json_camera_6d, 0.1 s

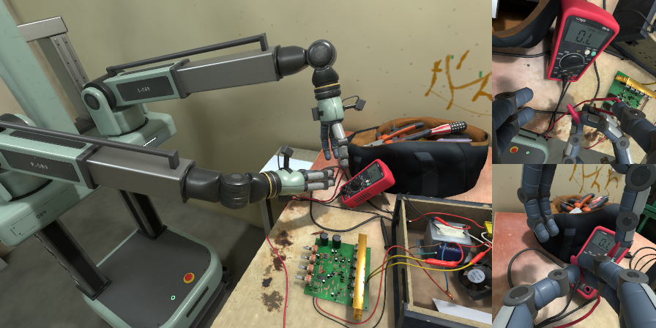R 193 26 680, 88 -12 46, 47 16 -87, 0, tips 0 -2 143, 12 12 148, -12 17 149. L 227 -16 681, 21 96 20, -4 21 -98, 86, tips 0 51 146, 12 -52 147, -12 -52 146. Camera 1288, -17 -81 -56
{"right": {"position": [0.193, 0.026, 0.680], "rotation": [-0.032, -0.980, -0.195, 0.470, 0.157, -0.869], "gripper": 0.000, "thumb": [0.000, -0.002, 0.143], "index": [0.012, 0.012, 0.148], "middle": [-0.012, 0.017, 0.149]}, "left": {"position": [0.227, -0.016, 0.681], "rotation": [0.976, -0.201, -0.085, -0.042, 0.211, -0.977], "gripper": 0.086, "thumb": [0.000, 0.051, 0.146], "index": [0.012, -0.052, 0.147], "middle": [-0.012, -0.052, 0.146]}}

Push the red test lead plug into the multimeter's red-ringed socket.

{"right": {"position": [0.192, 0.030, 0.684], "rotation": [-0.030, -0.981, -0.192, 0.472, 0.155, -0.868], "gripper": 0.000, "thumb": [0.000, 0.017, 0.132], "index": [0.012, -0.012, 0.137], "middle": [-0.012, -0.012, 0.136]}, "left": {"position": [0.226, -0.018, 0.679], "rotation": [0.976, -0.199, -0.083, -0.042, 0.200, -0.979], "gripper": 0.093, "thumb": [0.000, 0.058, 0.145], "index": [0.012, -0.052, 0.146], "middle": [-0.012, -0.052, 0.146]}}
